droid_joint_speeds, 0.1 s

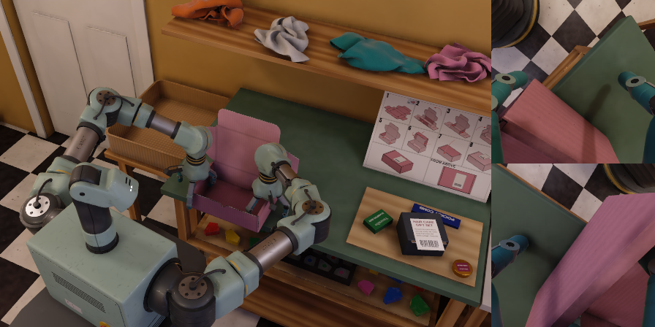R joints 86 21 -94 78 120 -99 -13, 567 -97 15, -1 4 -100, -18 98 4, 117, tips 0 -67 146, 57 32 146, -57 35 146. L joints 103 24 -118 97 121 -85 -4, 509 137 27, 2 11 -99, 14 99 11, 112, tips 0 67 147, 59 -33 146, -55 -17 146. Torso joints 240. Base. Camera -378 -585 1237, 62 37 -69, 52 -85 2

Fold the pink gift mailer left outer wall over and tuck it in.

[0.00, 0.00, 0.00, 0.00, 0.00, 0.00, 0.00, 0.29, 0.000, 0.000, 0.000, -0.009, -0.004, 0.005, 0.000, 0.000, 0.000, 0.05, 0.10, -0.03, 0.10, -0.02, -0.04, 0.00, 0.20, 0.000, 0.000, 0.000, 0.000, 0.000, 0.000, -0.009, -0.027, 0.004, 0.000, 0.000, 0.000, 0.00]
